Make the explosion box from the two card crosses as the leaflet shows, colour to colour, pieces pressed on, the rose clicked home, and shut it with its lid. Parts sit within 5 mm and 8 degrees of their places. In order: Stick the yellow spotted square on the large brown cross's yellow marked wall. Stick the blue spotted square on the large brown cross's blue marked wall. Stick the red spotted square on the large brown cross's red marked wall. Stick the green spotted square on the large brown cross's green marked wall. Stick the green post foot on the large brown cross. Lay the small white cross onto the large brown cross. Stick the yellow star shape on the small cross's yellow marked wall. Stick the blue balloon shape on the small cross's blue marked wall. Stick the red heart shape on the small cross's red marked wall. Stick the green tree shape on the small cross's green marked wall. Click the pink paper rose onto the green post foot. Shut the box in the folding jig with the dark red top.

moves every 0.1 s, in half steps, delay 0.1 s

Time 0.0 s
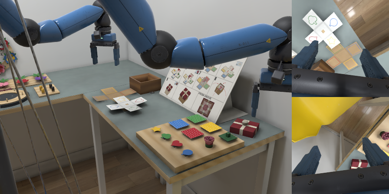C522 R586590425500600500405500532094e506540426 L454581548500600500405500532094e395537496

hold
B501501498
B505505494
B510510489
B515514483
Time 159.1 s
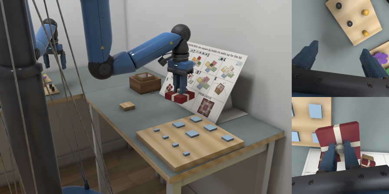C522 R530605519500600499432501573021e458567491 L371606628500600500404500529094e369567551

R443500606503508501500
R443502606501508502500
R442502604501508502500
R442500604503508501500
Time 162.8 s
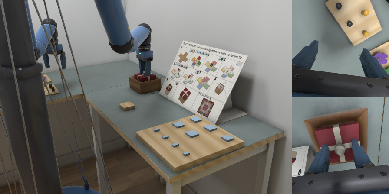C522 R496615613500600500451500587050e474555536 L371606628500600500404500529094e369567551

R497464497
R478446487
R453440473
R429456461
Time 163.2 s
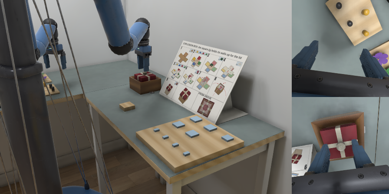C522 R493606611500600500451500587050e473556535 L372606628500600500404500529094e369567551

R415478454
R418490455
R431494460
R450498472
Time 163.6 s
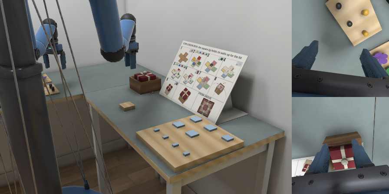C522 R476601601500600500451500587050e466561525 L371606628500600500404500529094e369567551

R470498484
R484498491
hold
hold
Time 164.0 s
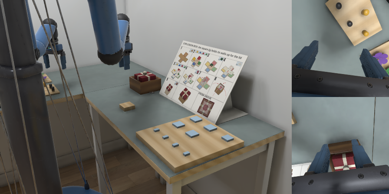C522 R470600598500600500451500587050e463563521 L371606628500600500404500529094e369567551

hold
hold
hold
hold
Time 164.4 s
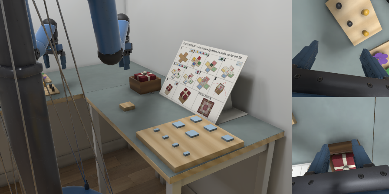C522 R470600598500600500451500587050e463563521 L371606628500600500404500529094e369567551

hold
hold
hold
hold
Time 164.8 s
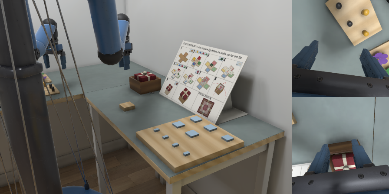C522 R470600598500600500451500587050e463563521 L371606628500600500404500529094e369567551

done
